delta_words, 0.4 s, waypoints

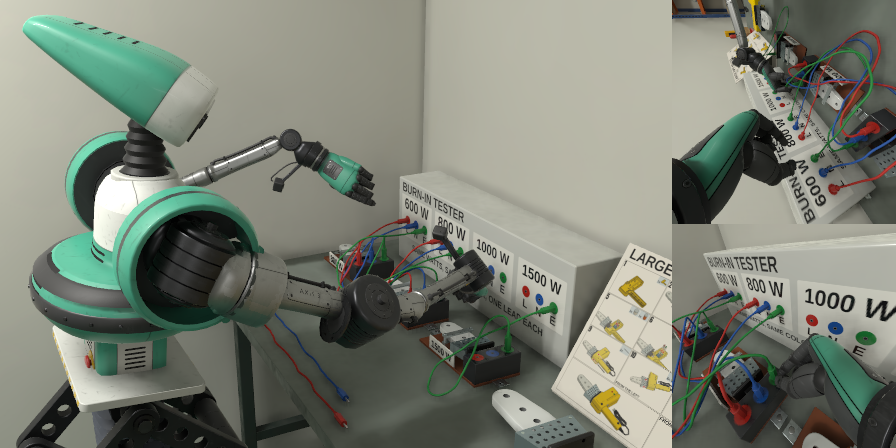R 219 695 1469, -48 74 48, 68 -3 73, 0, tips 15 41 124, 16 54 126, 6 43 74, -10 40 66, -21 39 59. L 61 537 1657, 65 60 47, -50 -14 86, 14, tips 15 -27 124, 15 -67 125, 6 -44 74, -10 -41 66, -21 -39 60. Base. Camera 1559, -1 34 94, 100 2 0

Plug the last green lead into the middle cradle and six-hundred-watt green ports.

R left 5 down 1 away 4 tipnear 4 cw 5 tipleft 3t500498499i500499498m500501500r500500500l500500500 L down 1 away 1 tipaway 0t500500500i500500500m500500500r500500500l500500500 B500500500
